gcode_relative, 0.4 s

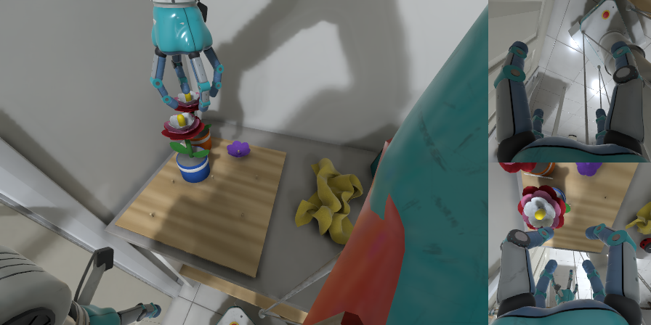R 411 -232 270, 1 1 -100, -97 22 -1, 60, tips 0 -37 123, 37 0 123, 0 37 123, -36 0 123. L 247 83 73, -3 18 -98, 8 -98 -18, 126, tips 0 73 123, 73 0 123, 0 -73 123, -73 0 123. Base. Head -48 46. Camera 130 -59 427, 47 -51 -72, -74 -67 0

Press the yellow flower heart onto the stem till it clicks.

T1 G91 G1 X-5.6 Y-0.7 Z3.4 A0.0 B0.0 C0.0 S60.2
